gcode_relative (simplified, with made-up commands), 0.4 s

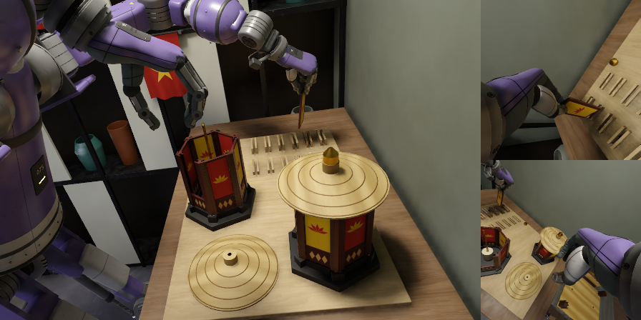R 388 -139 375, 0 0 -100, 98 18 0, 34, tips 15 22 124, 21 72 125, 4 71 125, -12 72 122. L 641 326 193, 8 36 -93, -97 23 0, 0, tips 15 -37 125, 17 -52 126, 7 -44 66, -10 -41 58. Base. Camera 513 -567 564, -8 84 -54, 99 0 -15

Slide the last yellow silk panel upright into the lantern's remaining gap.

T1 G91 G1 X0.0 Y0.0 Z0.0 A0.0 B0.0 C0.0 S34.6
T2 G91 G1 X-13.6 Y-61.5 Z29.1 A-0.8 B-0.5 C-15.7 S0.0
T2 M100 (middle) 0.0 -1.0 -1.5
